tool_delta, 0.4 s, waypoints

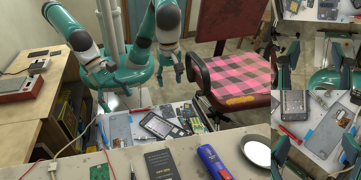R -90 400 391, 43 81 -40, -68 -1 -74, 87. L 93 394 485, 7 100 0, -99 7 -13, 55. Camera 498, -6 66 75, 100 9 0

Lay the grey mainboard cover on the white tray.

R500500500 L499499497500499500500
